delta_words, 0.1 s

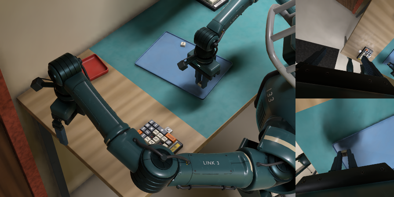R 163 1299 1108, 0 100 0, -67 0 74, 17. L -202 1034 747, 0 100 0, 48 0 88, 110. Base. Camera 1340, -1 78 62, 100 2 0

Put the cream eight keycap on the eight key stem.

R left 22 up 15 near 27 cw 11 close 5 L right 0 B500500500
